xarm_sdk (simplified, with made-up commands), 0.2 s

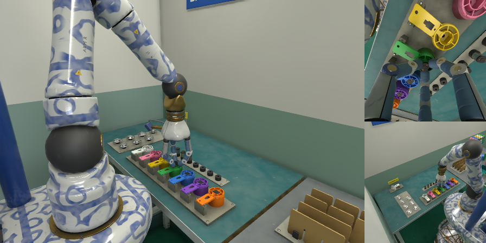R 356 41 56, 1 1 -100, 100 7 1, 13, tips 0 -14 146, 14 8 146, -12 6 146. Base. Camera -41 -468 416, 61 73 -32, 77 -64 -1
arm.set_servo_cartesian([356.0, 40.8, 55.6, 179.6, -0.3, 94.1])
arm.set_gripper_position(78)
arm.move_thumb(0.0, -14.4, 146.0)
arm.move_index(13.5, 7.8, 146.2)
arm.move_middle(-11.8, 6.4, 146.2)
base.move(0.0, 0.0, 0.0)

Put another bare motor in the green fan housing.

arm.set_servo_cartesian([355.8, 40.7, 55.2, 179.6, -0.4, 94.1])
arm.set_gripper_position(1)
arm.move_thumb(0.0, -10.4, 144.0)
arm.move_index(7.5, 4.8, 143.2)
arm.move_middle(-5.8, 3.4, 143.2)
base.move(0.2, 0.1, 0.0)
